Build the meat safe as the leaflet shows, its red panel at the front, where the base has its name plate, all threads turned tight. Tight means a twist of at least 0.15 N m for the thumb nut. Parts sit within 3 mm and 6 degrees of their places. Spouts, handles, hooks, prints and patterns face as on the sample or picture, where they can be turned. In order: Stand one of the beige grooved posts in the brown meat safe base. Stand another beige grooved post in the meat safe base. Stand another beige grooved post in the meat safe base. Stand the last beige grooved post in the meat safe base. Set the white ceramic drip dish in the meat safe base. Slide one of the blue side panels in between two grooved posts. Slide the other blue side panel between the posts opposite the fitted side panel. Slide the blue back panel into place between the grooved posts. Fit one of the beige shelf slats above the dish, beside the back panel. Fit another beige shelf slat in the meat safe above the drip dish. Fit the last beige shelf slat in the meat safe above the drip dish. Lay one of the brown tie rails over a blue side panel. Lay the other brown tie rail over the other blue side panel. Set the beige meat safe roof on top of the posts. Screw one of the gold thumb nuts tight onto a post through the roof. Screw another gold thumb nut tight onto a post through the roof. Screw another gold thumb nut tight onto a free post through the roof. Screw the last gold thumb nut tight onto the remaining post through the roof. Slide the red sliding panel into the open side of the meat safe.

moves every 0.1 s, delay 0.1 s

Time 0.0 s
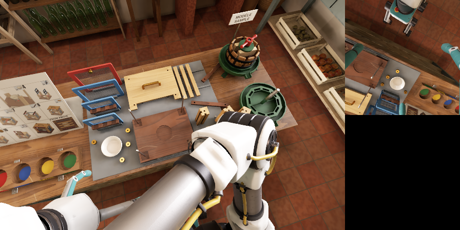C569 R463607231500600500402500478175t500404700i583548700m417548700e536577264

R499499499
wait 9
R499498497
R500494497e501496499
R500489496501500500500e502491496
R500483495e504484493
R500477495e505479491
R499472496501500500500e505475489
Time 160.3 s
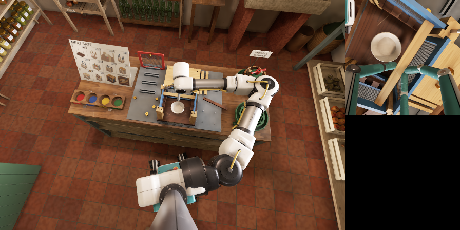C569 R510729372501599512512488598013t500480698i504508695m495508696e596650335

R499524498
R499516498
R499510498
R499505496t500514496i490490495m510491495
R499503495
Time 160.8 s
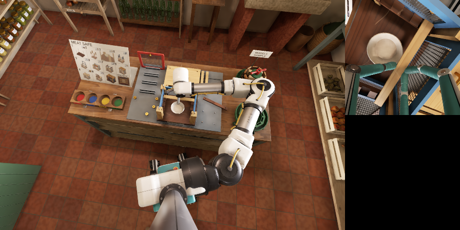C569 R510738371501599512512488598013t500480698i504508695m495508695e596655335

R499502495
R499502497
hold
R499501499
hold
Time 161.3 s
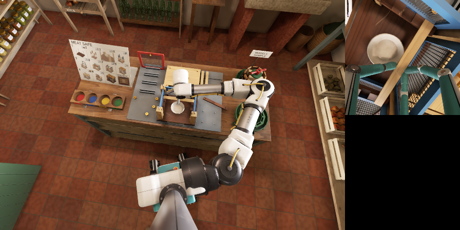C569 R510739371501599513512487598013t500480698i504508695m495508695e596656335

hold
Rt500513497i491490495m509491495
hold
hold
Rt500506498i495495498m505495498
Rt500500499i500500501m500500501
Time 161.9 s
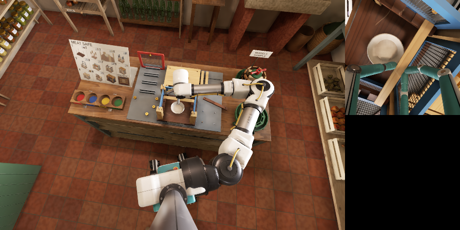C569 R510739371501599513512487598013t500480699i504508695m495508695e596656335

Rt500499500i501500500m499500500
Rt500499500i501500500m499500500
Rt500498500i502500499m498500499
Rt500497500i502501500m498501500
Rt500496500i504501500m496501500
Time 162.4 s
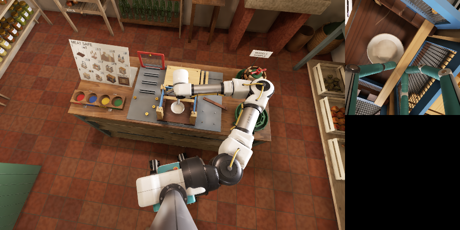C569 R510739371501599512512488598017t500478699i506510696m493510696e596656335

Rt500499500i504501500m497501500
Rt500502500i502500500
hold
R500495499i499500500
R500489499m501500500
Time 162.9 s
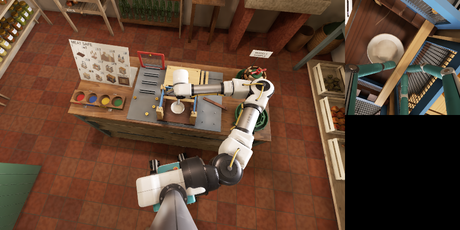C569 R510739371501599512512488598023t500477699i510511696m490511696e596656335

R499477499
R499461499t500499500i506501501m495501501
R499445499i509501503m491501503
R500431499t500498501i510501503m491501503e503468497
R509433507499493499500m494501502e507469494
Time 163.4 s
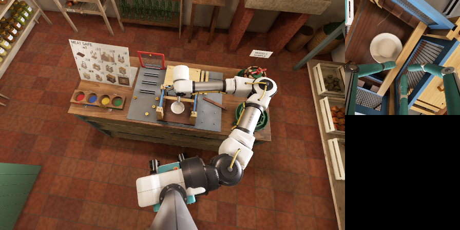C569 R510730371501599513512487598027t500477699i514512697m486512697e597652335

R524445520498480497500i504501501e513475489
R540463534497466496500m498500501
R552479544496456496500
R556495547496453496500i501500500m499500500
R556512547496453496500
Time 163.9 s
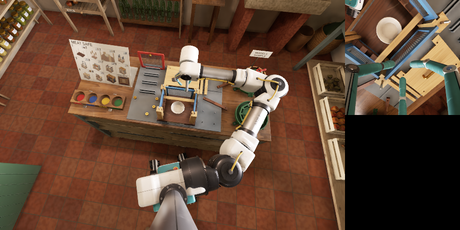C569 R520710380500599510483490598036t500475700i521513699m479512700e602643331

R552529544497455496500
R548543540497458497500e507519496
R545552538498461497500e504520498
R544556536498463498500e499520502
R543558535498464498500e497521502
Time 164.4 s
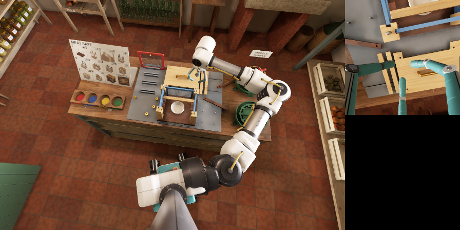C569 R538719396500600505435496575037t500475700i522513699m479512699e605649329

R543558535498464499500e491522507
R541556534499465499500
R538552531499468499500
R531543525499473499500
R523531518500480499500
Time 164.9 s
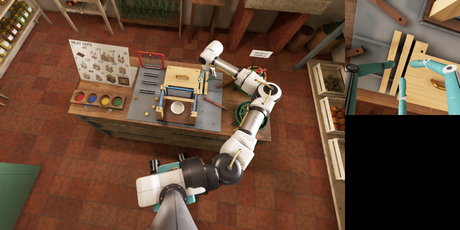C569 R556744411499600501405499532037t500475700i522513699m479512699e602657331

R513519511500487500500
R507509505
hold
hold
hold
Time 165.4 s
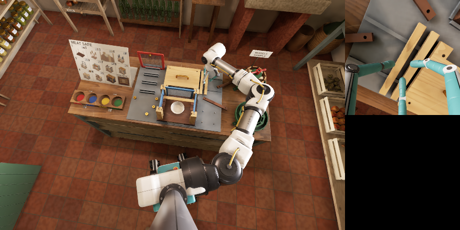C569 R562753416499600500401499514037t500475700i522513699m479512699e598661333

hold
R499503498t500502500i498499500m501499500e499507502
R500508498501499499500t500505499i494496499m506497499
R500515499t500501500i499499500m501499500
R500519499
R499519499500500500500
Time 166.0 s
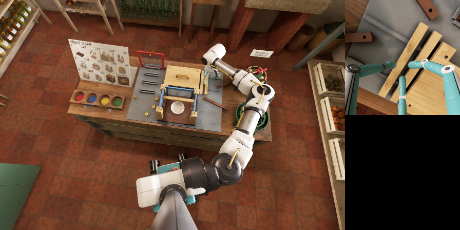C569 R563754416500600500401500514029t500479699i518510699m482511699e599661332

R499517499
R499510499
hold
hold
hold
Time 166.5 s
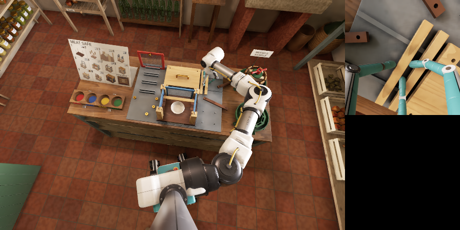C569 R563760416500600500401500514033t500477700i520511699m480511699e597664333

hold
Rt500505500i496498500m504498500
hold
Rt500501500i499500500m501500500
Rt500513495i484490494m516490494
Rt500526489i469481485m531481485
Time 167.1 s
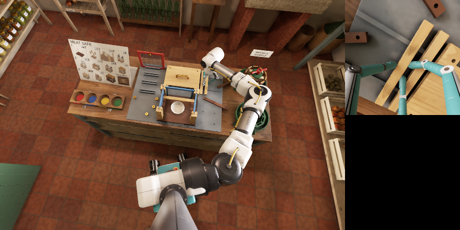C569 R563760416500600500401500514028t500480700i517511699m483511699e598664333

Rt500530488i467479483m533479483
R499495499t500526490i484482491m516482491
R499489499t500522492i492483494m508483494
R499477499t500519493i496485496m504484496
R499462498t500517494i499485497m501485497
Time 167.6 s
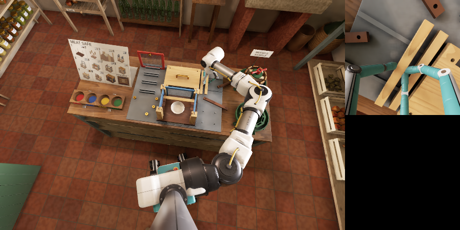C569 R563759416500600500401500514012t500481698i504508695m495508695e598664332

R497447495500502500500t500517495i501486498m499486498
R492434491501506500500t500518494e510473496
R487426487501509500500t500520493i500485497m501485497
R484422483501512500500m500485497
R482421481501513500500t500520494i489490495m511490495
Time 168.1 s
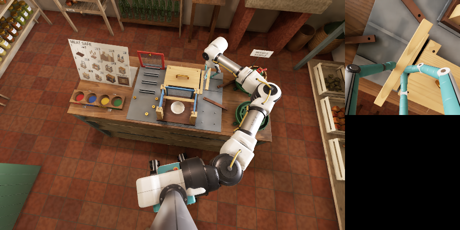C569 R560737414500600501402500520012t500479699i506506696m495507696e602656331

R482422480501514500500t500521493i488490494m512490494
R478425477501517500500t500522493i487489494e505472495
R473432471502521500500t500520494i489489494
R466448463503528500500t500519494i490489494m510489494
R457469455503535501500t500518495i491489495m509489495
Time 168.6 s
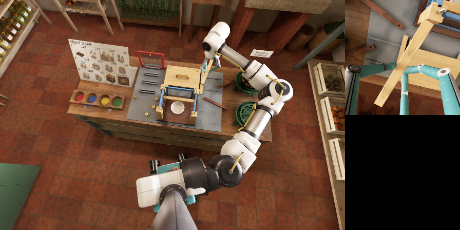C569 R552708405500600504409499542012t500481698i504508696m496508696e605645328

R450488448504540501500t500517495i492490496m508490496
R446501445504543502500t500516495m507490496e503497497
R445506443505545503500i494491496m506491496
R445507442505545504500t500515496m505491497
R444509442505545505500t500514496i495492497m505492497
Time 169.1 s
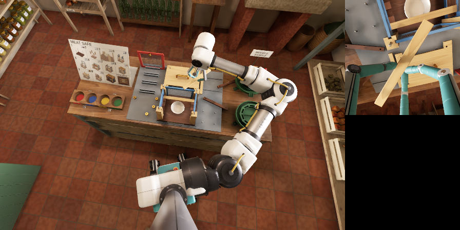C569 R535704388502600509439494579013t500481698i505508696m495508696e607642326

R444511442505545506500
R447515446505543506500i496492497m504492497e483501513
R453521451504538506500
R464523461503531505500
R475522473502521504500
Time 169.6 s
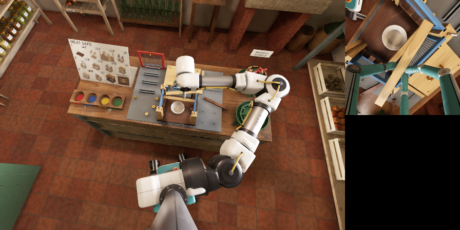C569 R513710365503599516498484599013t500481699i505508695m495508696e600641331

R485516484501513502500
Ri494491497m506491497
hold
hold
hold
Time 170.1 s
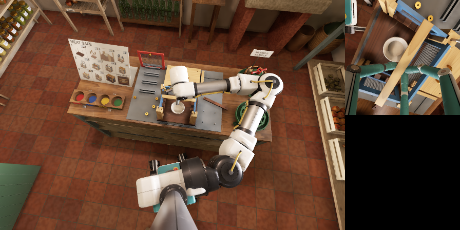C569 R509716360503599517513483598013t500481699i505508696m495508696e597644334

R499499498
Ri495492497m505492497
R499501499499500501500
R498506500496500501500
R498512501495500501500
R498518501
R499523501
R500526500
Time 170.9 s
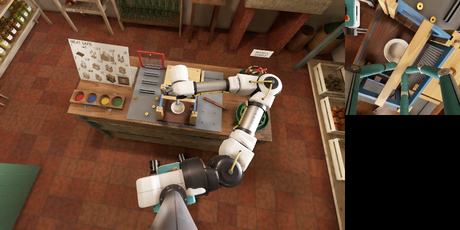C569 R508719360502599513514487598013t500481699i505508696m495508696e596646334

R500529500
R499530499e503514499
R499529499e502513499
R499525499
R499520498
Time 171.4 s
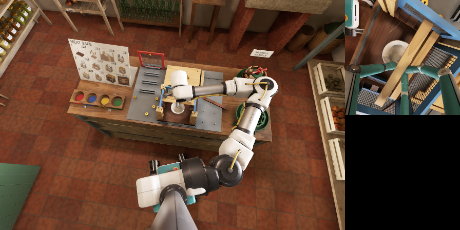C569 R508729361502599512514488598013t500481699i505508696m495508696e596651335

R499514498
R499508497
R499504495
R499502495
R499502496
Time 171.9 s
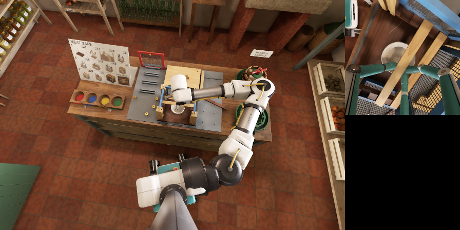C569 R508737360502599512514488598013t500481699i505508696m495508696e596655335

hold
R499501499t500513496i496492497m504492497
hold
hold
hold
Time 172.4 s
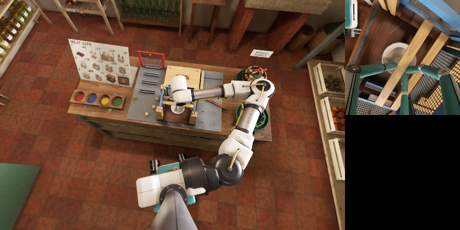C569 R508738360502599512514488598013t500481699i505509695m495509696e596655335

Rt500514496i495491497m505491497
Rt500509497i500494499m500494499
Rt500501499i509500502m491500502
Rt500495501i516503504m484503504
Rt500494501i517504504m483504504
Rt500495501i512503502m487503502
Rt500498500i504501500m496501500
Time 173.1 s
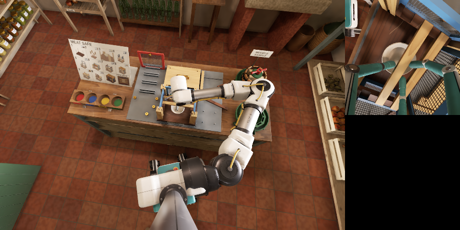C569 R508738360502599512514488598036t500475699i521512699m479512700e596655335

Ri499500500m501500500
R499498499t500501500
R499493499
R500486499
R501472501500498500500
R504458505500495500500
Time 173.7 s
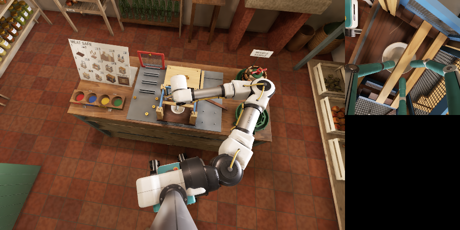C569 R508736360502599512514488598037t500475699i522513700m478513700e596655335

R510446512499489499500e512473492
R518440521498482498500e513470490
R527446533497474497500e514475489
R535456543497466497500e516484487
R542470551496459496500e515491488
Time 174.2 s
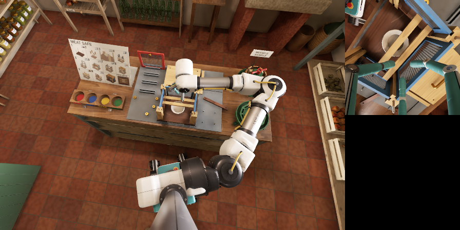C569 R513717366501599511497489599037t500475699i522513700m478513700e600645332

R545482555496456496500
R545498555496455497500
R543514552497457497500
R540532547497461498500
R537545543498464498500
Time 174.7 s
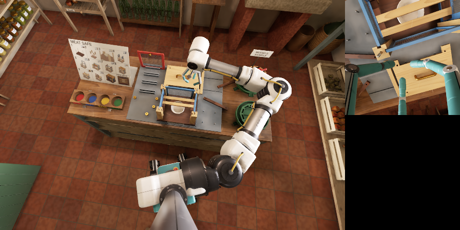C569 R531713389500600505439496579037t500475699i522513700m478513700e604644329

R534553541498466498500e496522504
R532557540499467499500e492522507
R532557539499468499500e489521508
R532557538499468499500e485524510
R529553535499471500500e482522511
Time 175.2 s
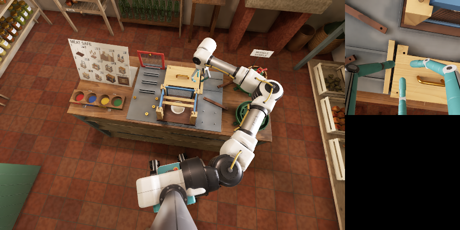C569 R544734405500600501410499544037t500475699i522513700m478513700e601652331

R526547530499474500500
R520535523500480500500
R514524516501486500500
R507513508501492499500
R503505503
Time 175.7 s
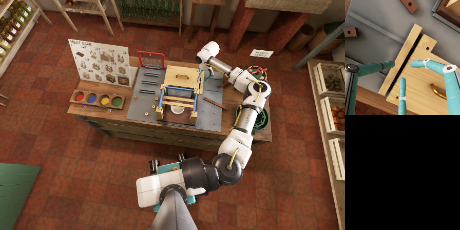C569 R553751416499600500401499516037t500475699i522513700m478513700e595660335

hold
hold
hold
R500502499m501500500
R501506499t500505499i493496498m507496498
R501511499t500502500i499499500m501499500
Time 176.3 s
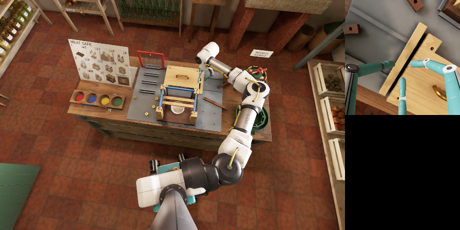C569 R554752417500600500401500514036t500475699i521512699m479512700e594660335

R501514499t500506499i492495498m508495498
R500514499t500498501i502501501m498501501
R499513499
hold
R500504499
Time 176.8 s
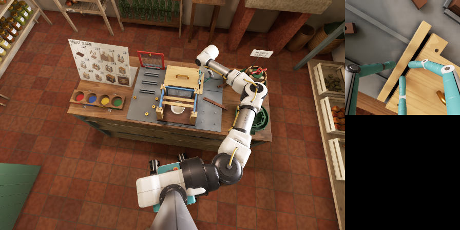C569 R554758417500600500401500514031t500477700i519510699m482510699e593663336

R503502498
R505502498i502502501m498502501
R505504498i502502501m498502501
R504506498500500500500
R502506498
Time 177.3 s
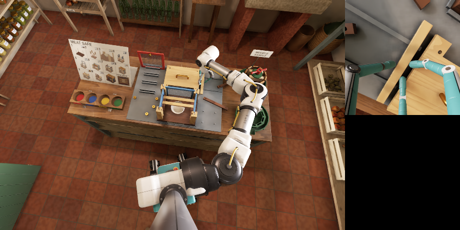C569 R556759417500600500401500514034t500477700i520512700m480512700e593664336

hold
Ri500500499
hold
hold
Rt500506499i496498500m505497499
hold
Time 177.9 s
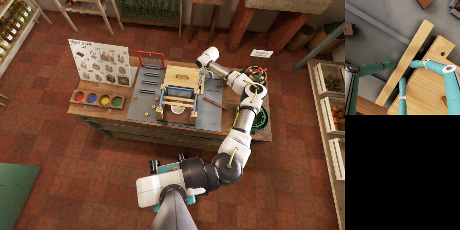C569 R556761417500600500401500514034t500477700i520512699m480512700e593665335

Rt500504500
Rt500506498i493495497m508494497
Rt500520492i476485489m525484489
Rt500532486i464477481m536477481
R499495499t500530488i476481488m524480487
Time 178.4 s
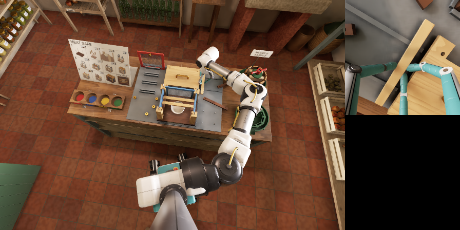C569 R556761417500600500401500514014t500482698i506509695m495509696e593665335

R499488499t500524491i485484492m516483491
R499475499t500521493i487486494m514485493
R499460498t500518494i490488495m511487494e505482499
R497444495500502500500t500516495i492489496m509488495
R494431491500505500500t500514496i495491497m506490496
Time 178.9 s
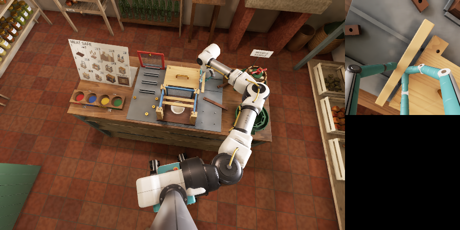C569 R556753417500600500401500514013t500482698i505509695m496509696e594662335

R491423487500508500500t500513496i497492498m504491497
R488419484501510500500t500512497i498493499m503492498e512468492
R487419481501511500500t500511497i500494499m502493498
R485418480501512500500t500510497m501493498
R482425474501515500500t500509497i501495499m500494499
